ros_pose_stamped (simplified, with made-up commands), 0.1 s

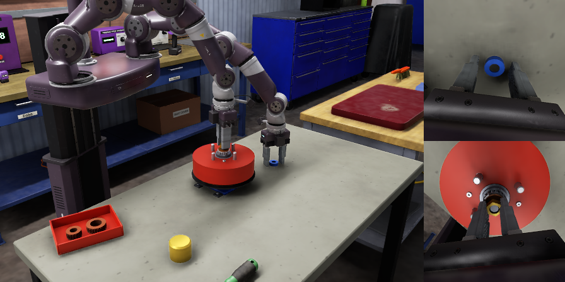R 432 50 147, 0 0 -100, 73 -68 0, 22. L 555 247 15, 0 0 -100, 74 67 0, 52. Base. Camera 869 -1058 668, -36 84 -40, 92 39 -1
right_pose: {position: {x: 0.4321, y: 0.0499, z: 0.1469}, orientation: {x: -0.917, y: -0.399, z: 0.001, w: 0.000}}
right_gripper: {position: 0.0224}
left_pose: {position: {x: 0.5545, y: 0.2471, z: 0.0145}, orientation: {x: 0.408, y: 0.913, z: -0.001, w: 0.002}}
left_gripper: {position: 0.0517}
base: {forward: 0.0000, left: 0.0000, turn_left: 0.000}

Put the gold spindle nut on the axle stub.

right_pose: {position: {x: 0.4315, y: 0.0495, z: 0.1450}, orientation: {x: -0.917, y: -0.399, z: 0.004, w: 0.001}}
right_gripper: {position: 0.0001}
left_pose: {position: {x: 0.5547, y: 0.2472, z: 0.0144}, orientation: {x: 0.408, y: 0.913, z: -0.001, w: 0.002}}
base: {forward: 0.0001, left: 0.0000, turn_left: 0.000}
